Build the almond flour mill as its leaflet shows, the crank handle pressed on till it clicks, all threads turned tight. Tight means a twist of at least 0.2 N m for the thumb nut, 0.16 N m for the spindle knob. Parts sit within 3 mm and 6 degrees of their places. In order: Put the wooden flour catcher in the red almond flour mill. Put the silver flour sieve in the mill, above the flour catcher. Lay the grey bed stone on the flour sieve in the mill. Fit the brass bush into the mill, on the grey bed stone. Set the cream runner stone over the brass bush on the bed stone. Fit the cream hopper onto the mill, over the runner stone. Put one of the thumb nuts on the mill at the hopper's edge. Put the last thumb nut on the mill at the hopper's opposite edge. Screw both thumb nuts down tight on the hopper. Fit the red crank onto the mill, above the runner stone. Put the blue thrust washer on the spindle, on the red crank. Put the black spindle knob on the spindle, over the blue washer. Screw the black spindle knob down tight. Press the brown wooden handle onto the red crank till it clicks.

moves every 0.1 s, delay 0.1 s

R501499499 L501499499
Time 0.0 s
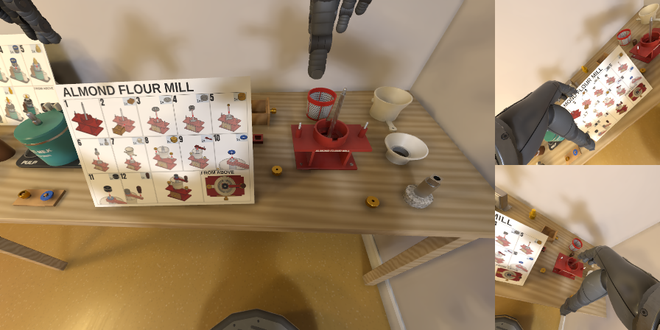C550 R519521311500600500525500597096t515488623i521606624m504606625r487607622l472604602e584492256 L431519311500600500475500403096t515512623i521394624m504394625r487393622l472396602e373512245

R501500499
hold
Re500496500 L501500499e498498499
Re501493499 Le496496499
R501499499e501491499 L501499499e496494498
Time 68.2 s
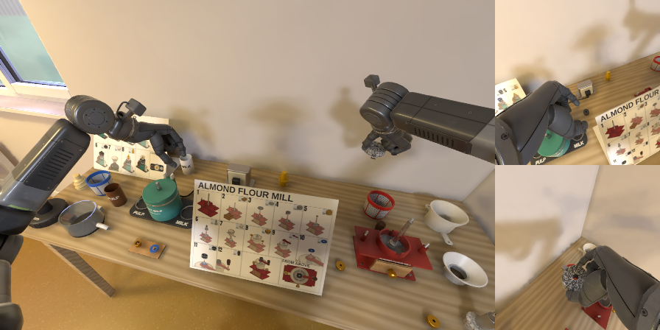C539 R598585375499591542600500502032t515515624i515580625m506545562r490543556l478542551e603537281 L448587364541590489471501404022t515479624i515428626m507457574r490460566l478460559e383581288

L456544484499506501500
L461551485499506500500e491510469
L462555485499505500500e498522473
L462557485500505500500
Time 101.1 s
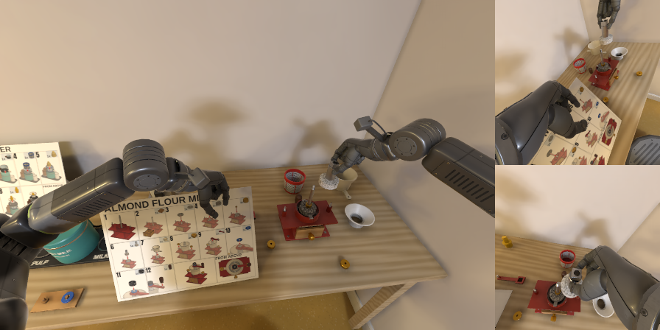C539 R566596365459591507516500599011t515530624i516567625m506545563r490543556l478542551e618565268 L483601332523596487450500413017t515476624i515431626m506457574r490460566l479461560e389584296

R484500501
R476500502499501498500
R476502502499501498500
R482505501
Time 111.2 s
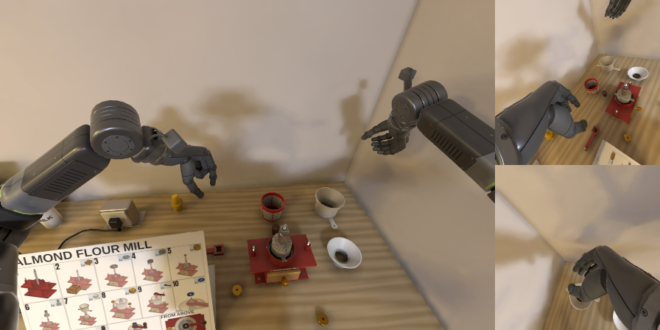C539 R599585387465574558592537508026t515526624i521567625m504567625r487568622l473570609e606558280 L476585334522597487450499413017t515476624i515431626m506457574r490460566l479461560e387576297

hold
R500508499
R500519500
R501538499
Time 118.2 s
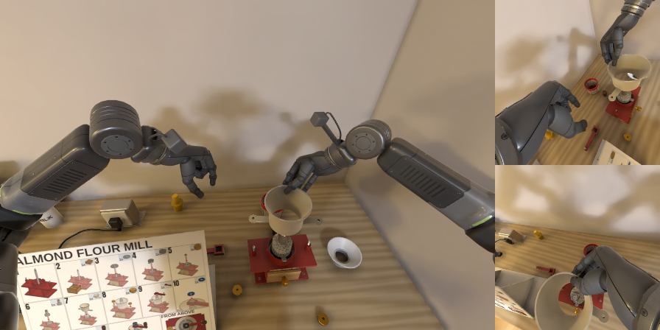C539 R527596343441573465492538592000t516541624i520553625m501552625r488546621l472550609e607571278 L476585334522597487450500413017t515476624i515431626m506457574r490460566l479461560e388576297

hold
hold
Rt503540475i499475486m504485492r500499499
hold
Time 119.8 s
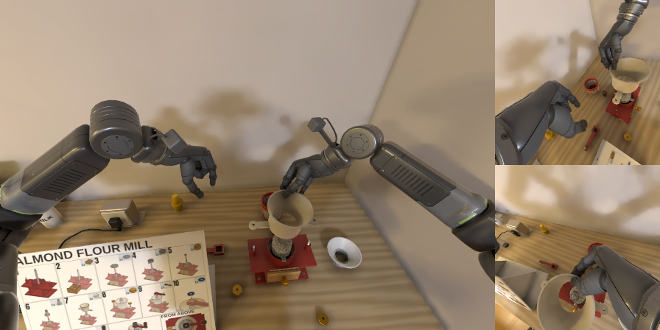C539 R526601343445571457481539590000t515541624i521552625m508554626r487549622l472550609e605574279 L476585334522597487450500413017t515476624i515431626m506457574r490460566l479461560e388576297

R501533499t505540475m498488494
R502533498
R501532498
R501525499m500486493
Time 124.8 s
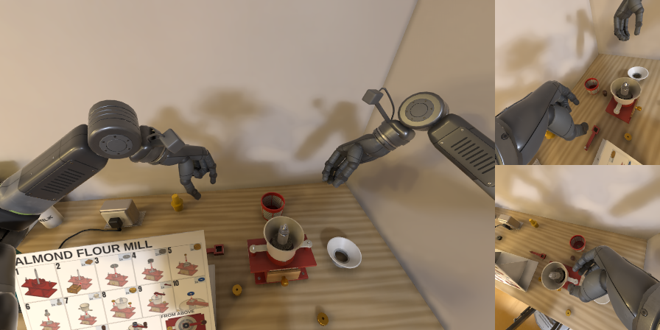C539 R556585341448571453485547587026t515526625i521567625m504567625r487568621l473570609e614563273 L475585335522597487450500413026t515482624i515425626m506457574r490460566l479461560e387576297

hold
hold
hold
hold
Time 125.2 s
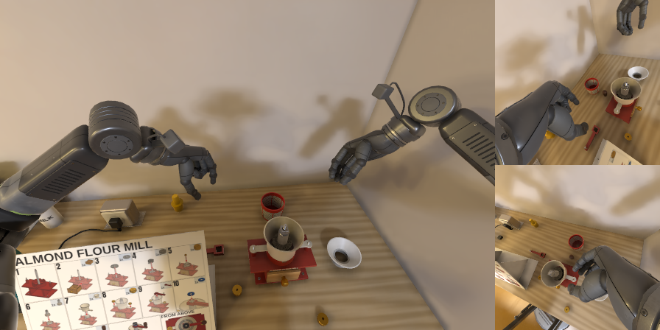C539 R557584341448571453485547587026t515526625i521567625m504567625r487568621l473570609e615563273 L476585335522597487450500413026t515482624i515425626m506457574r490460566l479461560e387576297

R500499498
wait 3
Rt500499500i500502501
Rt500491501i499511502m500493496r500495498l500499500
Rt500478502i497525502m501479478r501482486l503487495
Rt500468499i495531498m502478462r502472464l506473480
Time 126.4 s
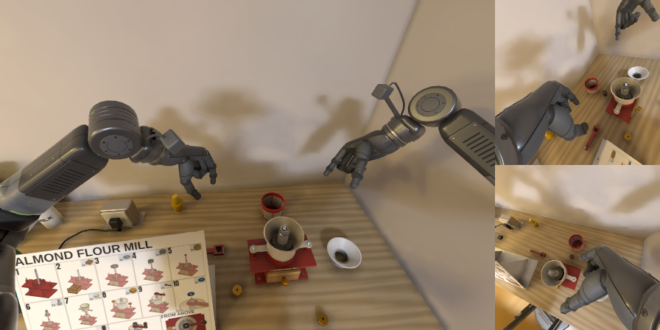C539 R557584341448571453485547587071t515489623i515605624m506545578r490539570l478538567e615563273 L475585335522597487450500413026t515482624i515425626m506457574r490460566l479461560e387576297

Rr500500498l501500498
Rt500509501i500495501r500501496l500500497
Rt500511501i500489502m500500499
Rt500512500i500488501
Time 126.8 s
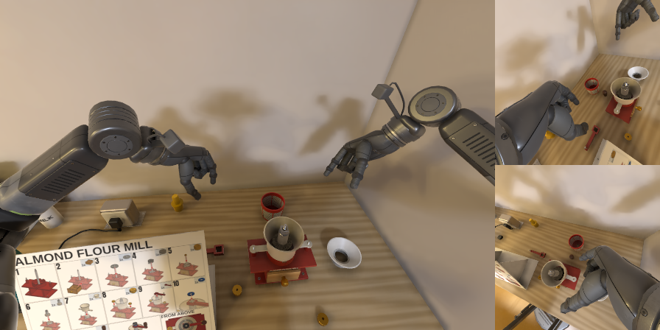C539 R557584341448571453485547587064t515494624i515602625m506544575r490540567l479539561e615563273 L476585335522597487450500413026t515482624i515425626m506457574r490460566l479461560e387576297

Rt500512500i500487500
Rt500513500i500489500
Rt500514500i500488500
Rt500501500i500496500
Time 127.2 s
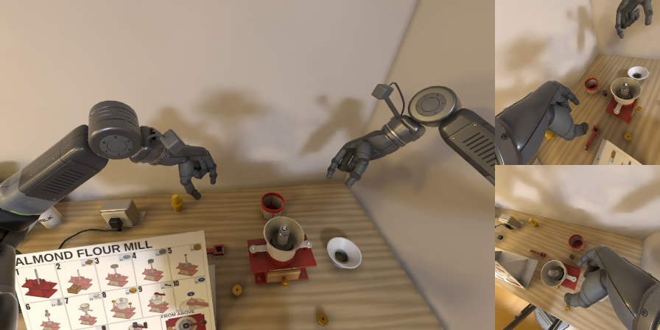C539 R557584341448571453485547587040t515510624i515585625m506544574r490540566l479539560e615563273 L476585335522597487450500413026t515482624i515425626m506457574r490460566l479461560e387576297

Rt501511499i501488499m500500499r500500499l500500499
Rt499500500i500498500m500499500r499500500l501500500
Rt499503500i499496500m500500501r500500501
Rt500508499i500491499m500500499r500501500
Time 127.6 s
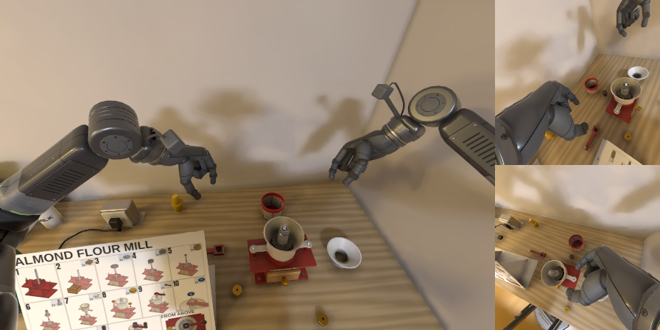C539 R557584341448571453485547587029t515516624i515577625m506543574r490540566l479539559e615563273 L476585335522597487450500413026t515482624i515425626m506457574r490460566l479461560e387576297

Rt502524495i503475494m500500497r500500497l500500498
Rt500502500i500498500m500500501r499500500l499500500
Rt500492502i499510502m500500502r500500501l500500501
hold
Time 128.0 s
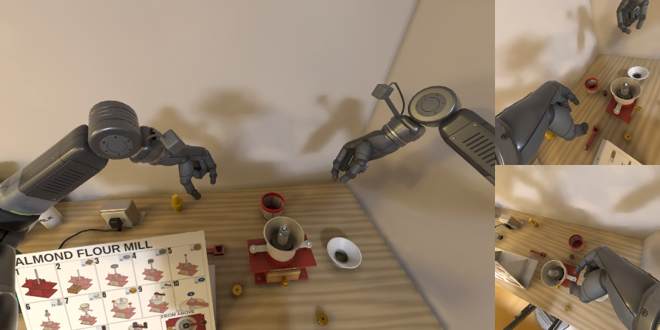C539 R557584341448571453485547587018t515524624i516569625m506543574r490540565l478539559e615563273 L476585335522597487450500413026t515482624i515425626m506457574r490460566l479461560e387576297

hold
Rt500498500
hold
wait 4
B497499500
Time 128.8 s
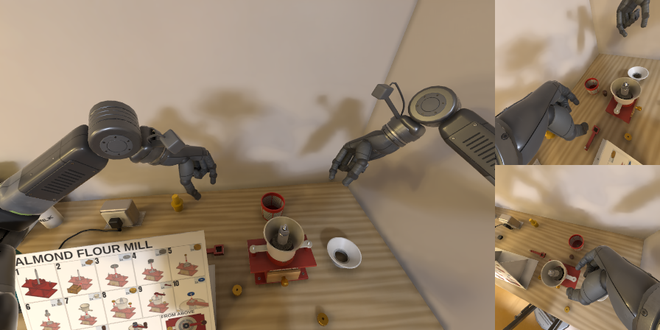C539 R557584341448571453485547587026t515518625i515575625m506543574r490540566l479539560e615563273 L475585335522597487450500413026t515482624i515425626m506457574r490460566l479461560e387576297

B487495500
B474489499
B460483499
B450479499
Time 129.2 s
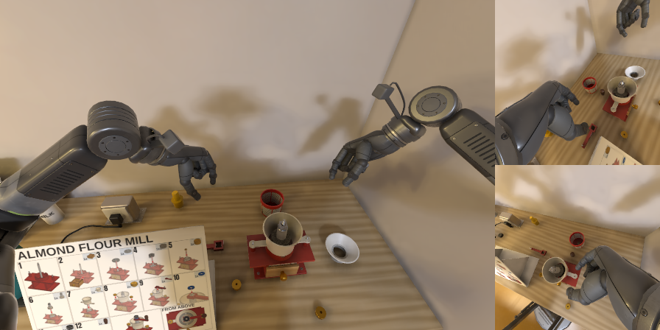C540 R557584339448571452485548587026t515518625i515575625m506543574r490540566l479539560e615562271 L476586333522596486450499413026t515482624i515425626m506457574r490460566l479461560e387575296

B443476499
B441475499
B444477499
B451480499
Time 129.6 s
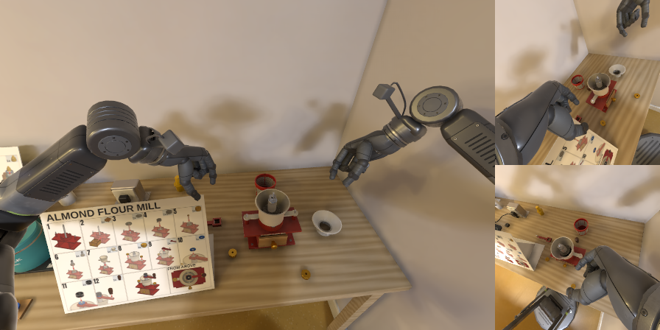C539 R557584341448571453485547587026t515518625i515575625m506543574r490540566l479539560e614563276 L475585335522597487450500413026t515482624i515425626m506457574r490460566l479461560e386576301

B460483499
B473488499
B487495499
hold
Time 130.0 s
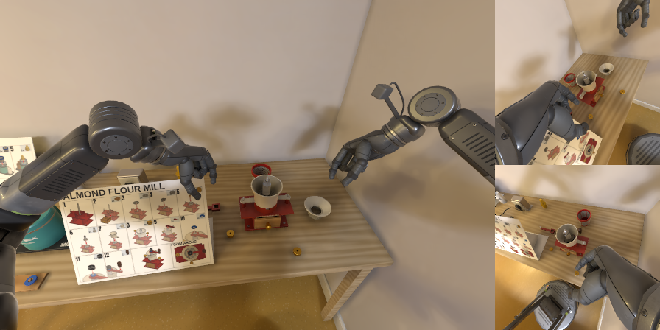C539 R557584342448571453485546587026t515518625i515575625m506543574r490540566l479539560e614563275 L475585336522597487450500413026t515482624i515425626m506457574r490460566l479461560e386576299

hold
hold
hold
hold
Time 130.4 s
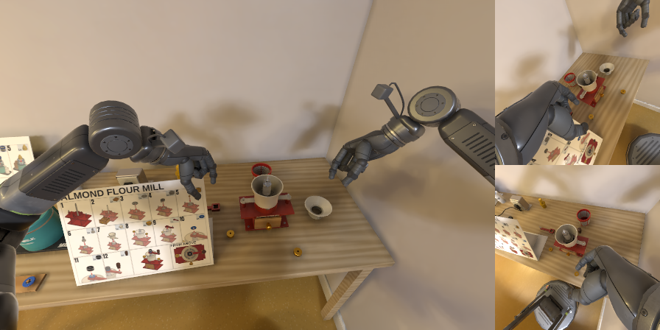C539 R557584341448571453485547587026t515518625i515575625m506543574r490540566l479539560e615563271 L476586335522597486450499413026t515482624i515425626m506457574r490460566l479461560e387576296

R500506495500498500500 B500500500
R499517499500496500500
R497532501500493500500
R497540501501492500500
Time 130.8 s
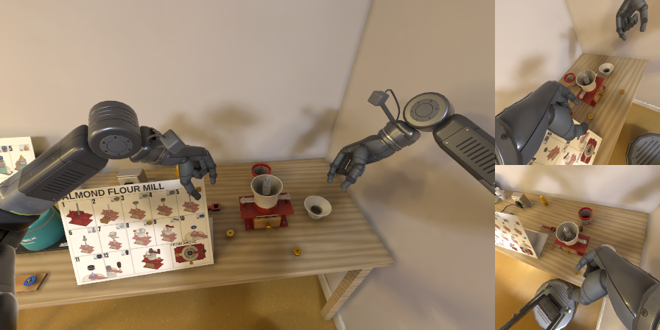C539 R557589341450571451482547586026t515518625i515575625m506543574r490540566l479539560e614564273 L475585335522597487450500413026t515482624i515425626m506457574r490460566l479461560e387576297

R495544498503492500500
R493543496505493500500
R491544495506494500500
R491543495506495500500e499519494
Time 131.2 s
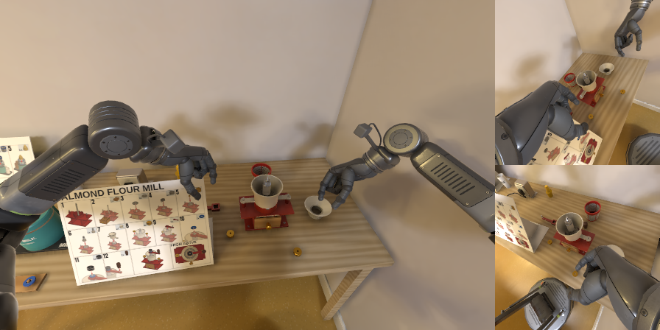C539 R555607340455573449473543586026t515518625i515575625m506543574r490540566l479539560e613573272 L475585335522597487450500413026t515482624i515425626m506457574r490460566l479461560e387576297

R492544496506495500500
R492544496506495500500
R492544496508497500500
R492544495511500499500
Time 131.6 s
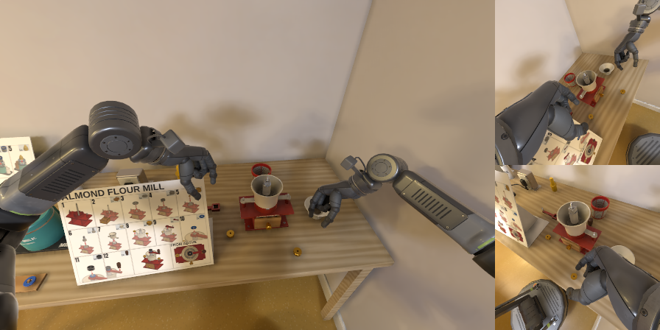C539 R551628339459578453466535587026t515518625i515575625m506543574r490540566l479539560e611584269 L476585335522597487450499413026t515482624i515425626m506457574r490460566l479461560e387576297

R495543494517508497500
R496543492522514497500
R497540491523517497500
R497537492521515498500
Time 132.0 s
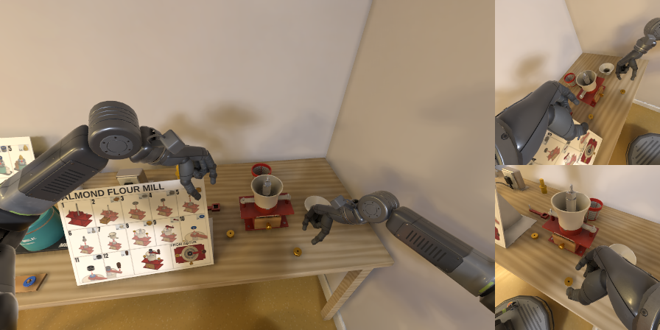C539 R549644338458588477478515596026t515518625i515575625m506543575r490540566l479539560e614591260 L476585335522597487450500413026t515482624i515425626m506457574r490460566l479461560e387576297

R497529495514510499500e501517480
R499521498
R500511500
hold
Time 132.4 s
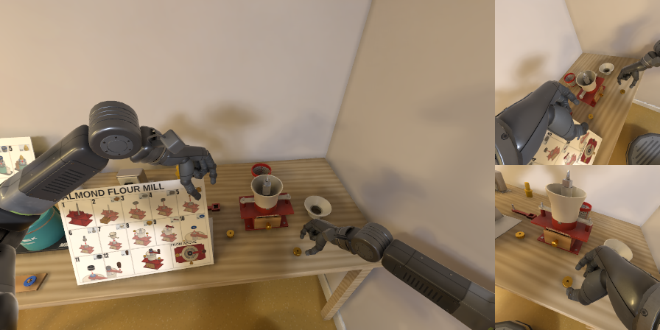C539 R548655338458591496490500600026t515518625i515575625m506543575r490540566l479539560e616598251 L476585335522597487450500413026t515482624i515425626m506457574r490460566l479461560e387576297

hold
hold
R496507500
R492515501
R490522501
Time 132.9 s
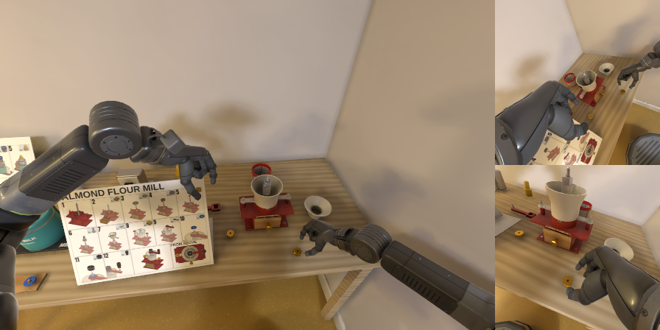C539 R548656338458591496490500600026t515518625i515575625m506543575r490540566l479539560e615599252 L476585335522597487450500413026t515482624i515425626m506457574r490460566l479461560e387576297

R492522502
R495520500
R498515499
R501509499
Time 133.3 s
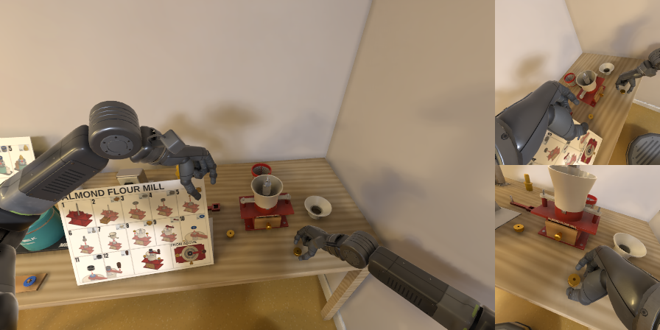C539 R544665338458591496490500599026t515518625i515575625m506543575r490540566l479539560e610603253 L476585335522597487450500413026t515482624i515425626m506457574r490460566l479461560e387576297

hold
hold
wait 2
Rt500504500i500497500
Rt500506500i500495500
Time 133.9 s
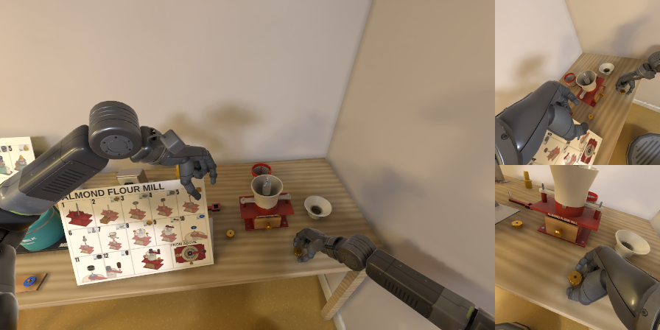C539 R544668338458591496490500600026t515518625i515575625m506543575r490540566l479539560e610604253 L476585335522597487450500413026t515482624i515425626m506457574r490460566l479461560e387576297

Rt500506500i500495500
Rt500505500i500495500
Rt500505500i500495500
Rt500505500i500495500
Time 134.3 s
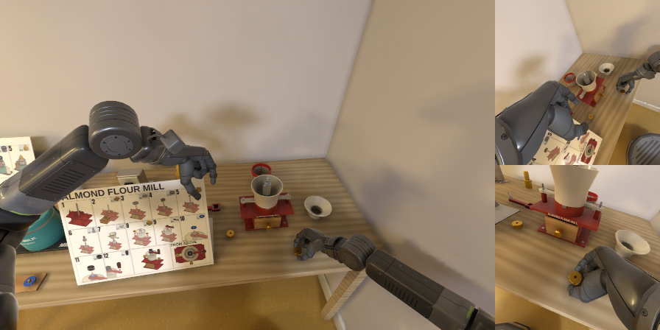C539 R544668338458591496490500600017t515525625i516570626m506543574r490540566l479539560e610604253 L476585335522597487450500413026t515482624i515425626m506457574r490460566l479461560e387576297

Rt500505500i500494500
Rt500502499i500497499
Rt500506498i500493498m500500498r500500499l500500499
Rt500511497i501489497m500500497r500500497l501500497
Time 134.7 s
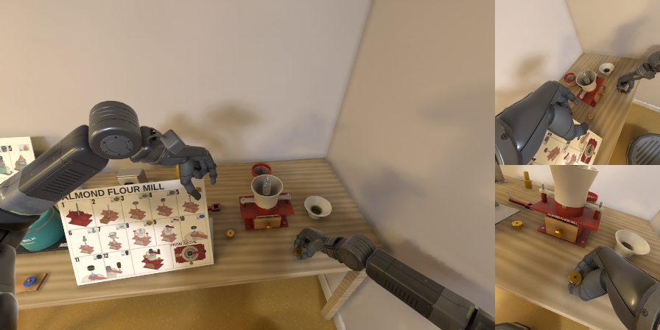C539 R544668338458591496490500600013t515527625i515566626m506543574r490540566l479539560e610604253 L476585335522597487450500413026t515482624i515425626m506457574r490460566l479461560e387576297

Rt501512497m500500497
Rt501513497i502489497m500500497r500500497l501500497
Ri502489497m500500497r500500497l501500497
Rm500500497r500500497
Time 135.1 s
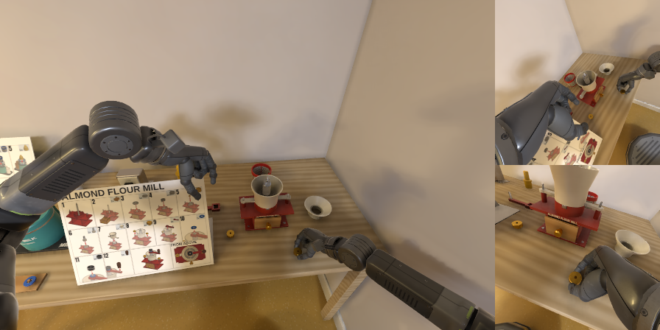C539 R544668338458591496490500600011t515528624i515565625m506544571r490540563l479539557e610604253 L476585335522597487450500413026t515482624i515425626m506457574r490460566l479461560e387576297

Rt501512497m500500497r500500497l500500498
hold
Rm500500497r500501497l500501498
hold
Rm500500497l500501498
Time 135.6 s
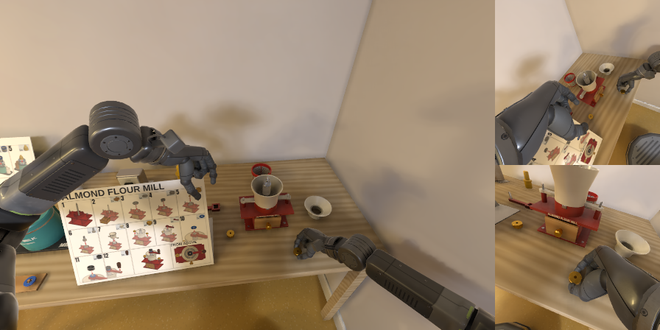C539 R544668338458591496490500600011t515528624i516565626m506544566r491541558l479540553e610604253 L476585335522597487450500413026t515482624i515425626m506457574r490460566l479461560e387576297

hold
Rm500501498r499501499l500501499
hold
R500495500 L500503500500498500500
R500489500r500501499l500501500 L498511502500494499500
R501480501 L495522504499488498500
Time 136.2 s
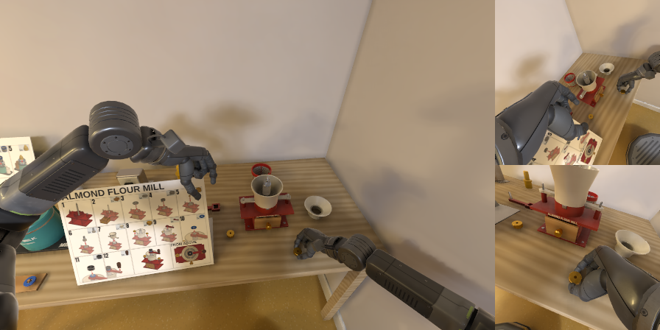C539 R544667338458591496490500600012t515528624i516565626m506545563r490542557l479541551e610604253 L475586335522597487451500413026t515482624i515425626m506457574r490460566l479461560e387576297

R501473502 L492532507499482497500
R501465510 L491539509499478496500
R502460522 L491542510500476496500
R502456533 L498541511500472495500
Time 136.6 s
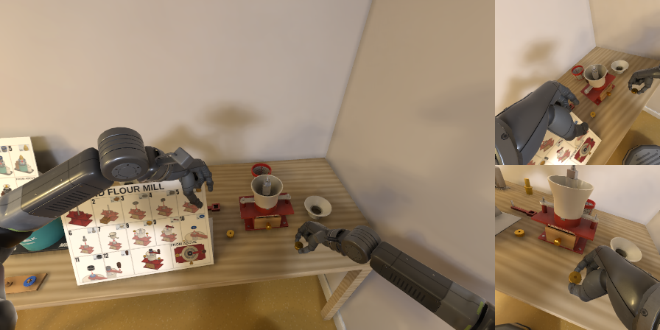C539 R544658340458591496490500600012t515528624i516565626m506545563r490542556l478542551e612601254 L473598338529595491472500404026t515482624i515425626m506457574r490460566l479461560e383579291

R502454540e493477532 L508538514501465494500
R502457546e487477536 L519534516502460493500
R504464552e478479539 L526530517503456493500
R503474554e470483538 L527529515503455493500
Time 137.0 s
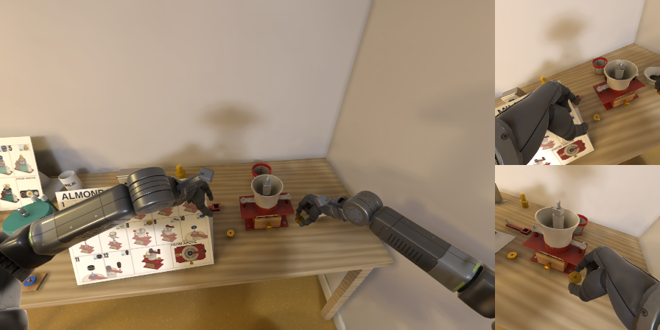C539 R546638358458591496490500599012t515528624i516565626m506545563r490542556l478542551e607590270 L477615345538592510524501403026t515482624i515424626m506457574r490460566l479461560e396597293

R503484553 L525531512504454494500
R502493541 L518532507504459496500
R501497525 L510528502503466498500
R501498513 L504523499503472499500
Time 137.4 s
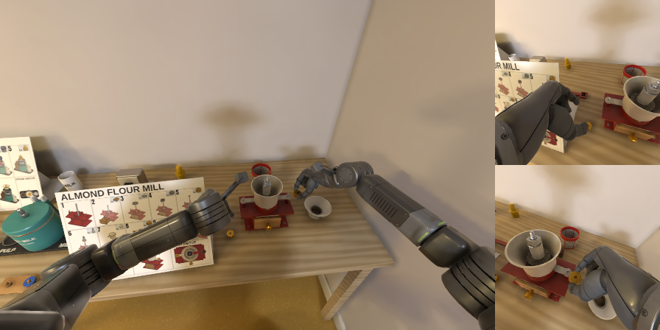C539 R546633376458590495490500599012t515528624i516565626m506545563r490542556l478542551e596587280 L484626350533588533570500429026t515482624i515424626m506457574r490460566l479461560e415611295

R501499507 L504521499503475499500e542529482
R500498505 L503527500503471499500e562542460
L502538500503462499500e579541450
R501499500 L502543498503460499500e575525460
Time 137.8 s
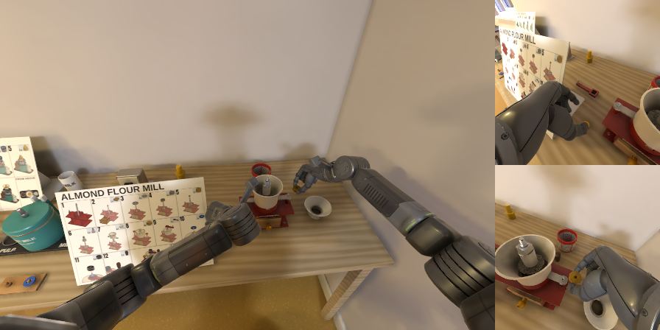C539 R547633381458591496490500599012t515528624i516565626m506545563r490542556l478542551e592586283 L485636352519586547592500461026t515482624i515424626m506457574r490460566l479461560e434624287

L504540498504464500500e559508479
L502532499503476500500e536501491
L500523500
L498513500
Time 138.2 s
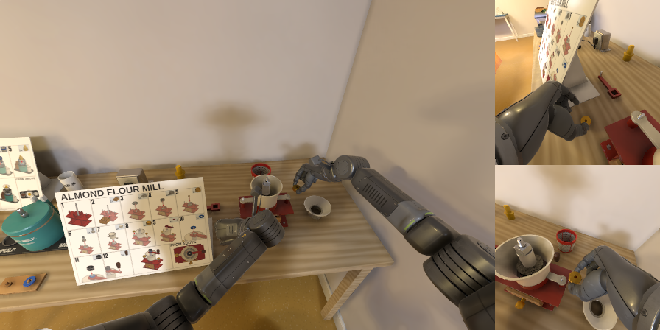C539 R546633381458591496490500600012t515528624i516565626m506545563r490542556l478542551e591586284 L485652352495584554600501508026t515482624i515425626m506457574r490460566l479461560e457630276

L498505499
L499500499500500500500
L500499499
hold
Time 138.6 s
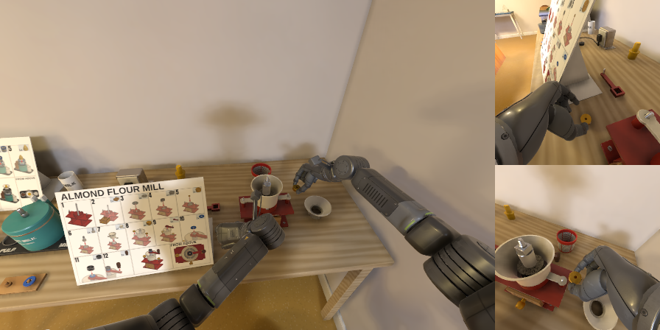C539 R547633381458591496490500600012t515528624i516565626m506545563r490542556l478542551e591586283 L485656352494584554600500510026t515482624i515424626m506457574r490460566l479461560e458630275

hold
hold
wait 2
R498498500 L499499500
hold
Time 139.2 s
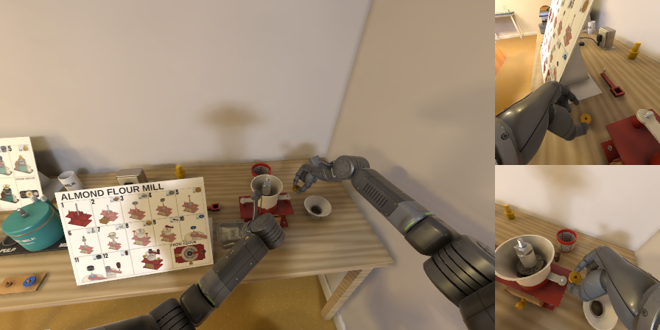C539 R547633381458591496490500600012t515528624i516565626m506545563r490542556l478542551e591586283 L485656352494584554600500510026t515482624i515424626m506457574r490460566l479461560e458630275

hold
hold
L499507504
L499515508
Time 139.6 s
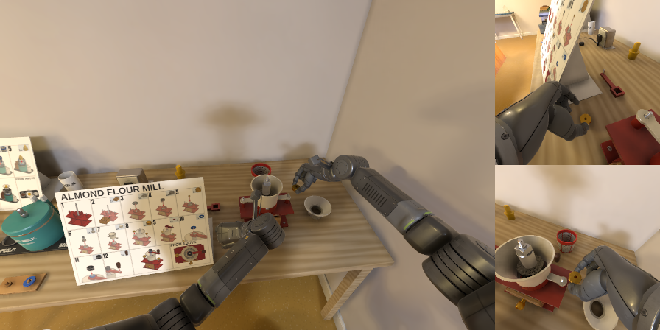C539 R546633381458591496490500600012t515528624i516565626m506545563r490542556l478542551e591585284 L485656352494584554600500510026t515482624i515424626m506457574r490460566l479461560e458630275

L500521509500499499500
L500521507
L500519504
L500515501
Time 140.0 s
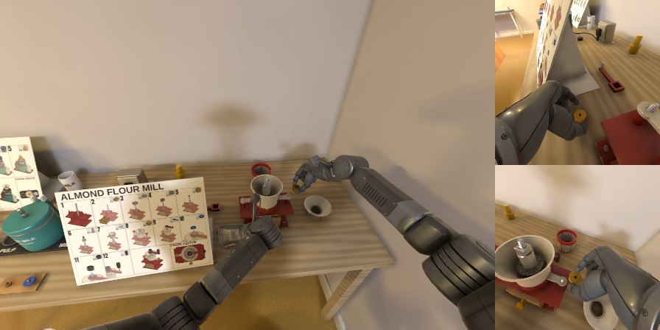C539 R546633381458591496490500600012t515528624i516565626m506545563r490542556l478542551e591585284 L485665356494584554599500511026t515482624i515425626m506457574r490460566l479461560e460629276

L500508499
hold
L499499499
hold
hold
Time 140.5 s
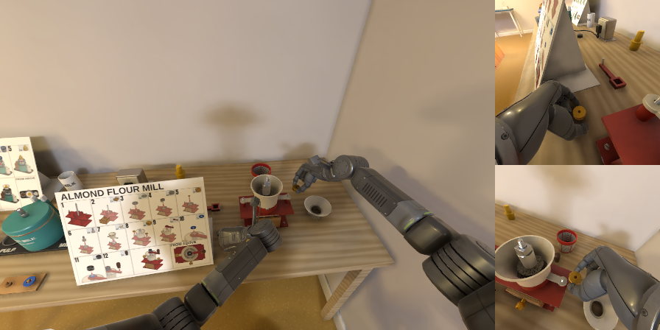C539 R546633381458591496490500600012t515528624i516565626m506545563r490542556l478542551e591585284 L485668356494584554599500511026t515482624i515424626m506457574r490460566l479461560e460630275

Lt500494500i500506500
hold
Rt502512497r500501500 Lt500495500i500506500
Lt500496500i500506500
Lt500496500i500506500
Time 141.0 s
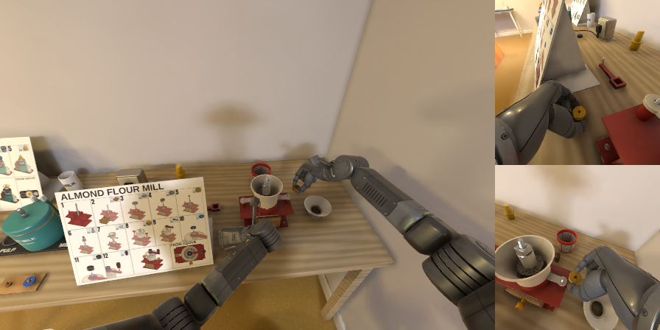C539 R546633381458591496490500600012t515528624i516565626m506545563r490543556l478542551e591585284 L485668356495584554599500511018t515476624i515430626m506457574r490460566l479461560e460630275

Lt500496500i500506500
Lt500499500i500502500
Lt501497499i501506498
Lt501492498i502510497m500500497r500500497l500500498
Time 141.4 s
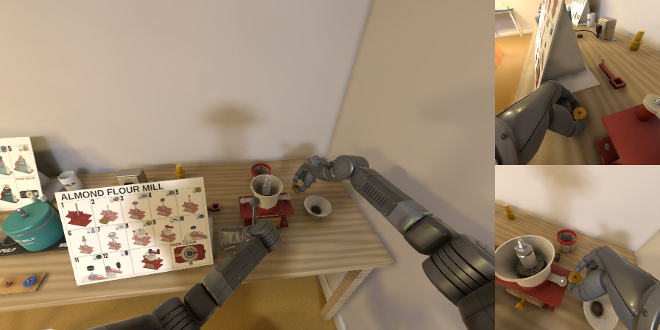C539 R546633381458591496490500600012t516528624i516565626m506545563r490543556l478542551e591585284 L485668356494584554599500511014t515474625i515434626m506457574r490460566l479461560e460630275

Lt501488497i502512496l501500497
Lm500500497r500500497
Lt501488497m500500497r500500497l501499497
Lt501490498i501508498m500500497r500500497
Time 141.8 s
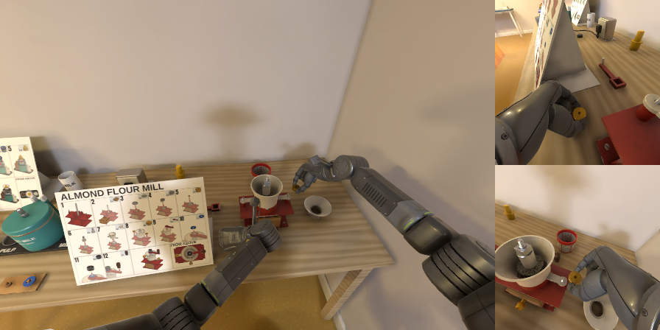C539 R546633381458591496490500600012t516528624i516565626m506545563r490543556l478542551e591585284 L485668356494584554599500511012t515474624i516437625m507457570r490460562l479461556e460630275

Lt501493499i500505499m500500497r500500497l500500498
Lt501495499i500504499m500500497r500499497l500500498
Lm500499498
Lt500495499r499499499l500499499
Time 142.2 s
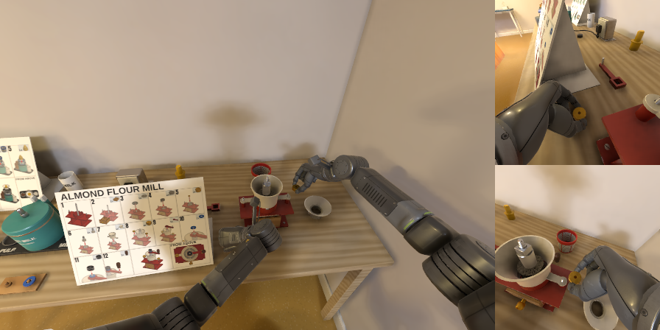C539 R546633381458591496490500600012t516528624i516565626m506545563r490543556l478542551e591585284 L485668356494584554599500511013t515474624i515435625m507456567r491459559l479460554e460630275

Lr499499500l500499500
hold
hold
L500491499
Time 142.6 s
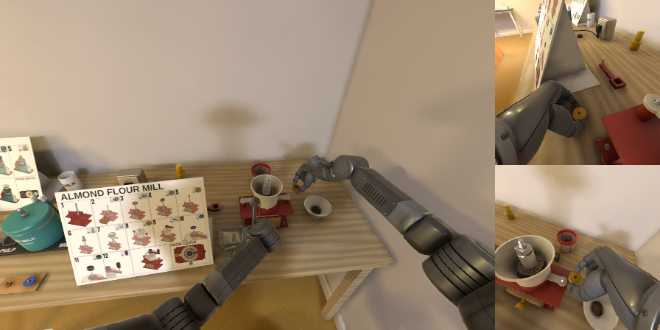C539 R546633381458591496490500600012t516528624i516565626m506545563r490543556l478542551e591585284 L485668356495584554599500511013t515474624i515435625m507456566r490458559l478459553e460630275

L500483499
L499474500501502500500e494499505
L499468500500505500500
L499456501500512500500t501493499i501506499
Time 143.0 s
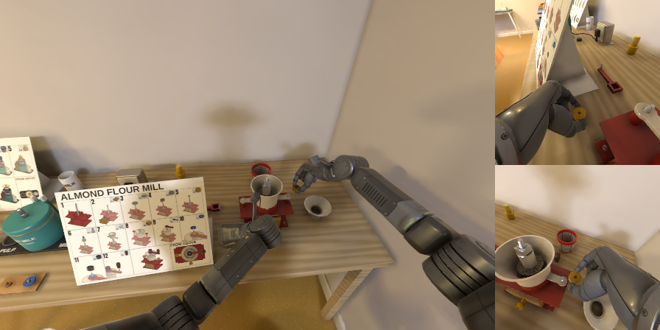C539 R546633381458591496490500600012t516528624i516565626m506545563r490543556l478542551e591585284 L485661356495584554600500509013t515474624i515435625m507456566r490458559l478459553e459629276

L500446502500519500500t501492498i501507498
L499438503500525500500t501491498i501509498m500500498r500499499l500500499e471496513
L499435504500527500500t501490498i501510498r500499498l500499498e471492520
L500433505500529500500i501511497m500500498r500499498e474488524
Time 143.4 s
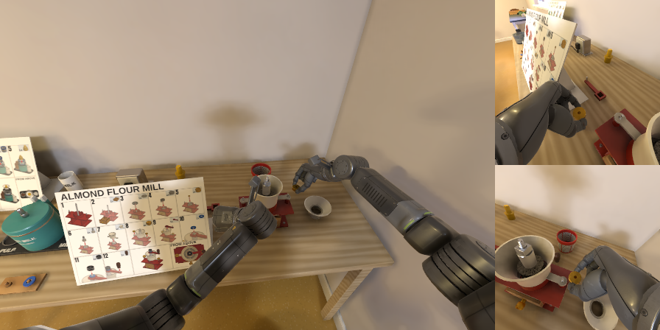C539 R546633381458591496490500600012t516528624i516565626m506545563r490543556l478542551e591586284 L485639357511584553598500481012t515473624i515435625m507456565r490458558l478459553e451629279

L502437508500529500500t501489497m500499498e479486525
L509457520500530500500i502511497e483485523
L516484532501530500500r500500499e484488518
L515518529500528500500e478497502
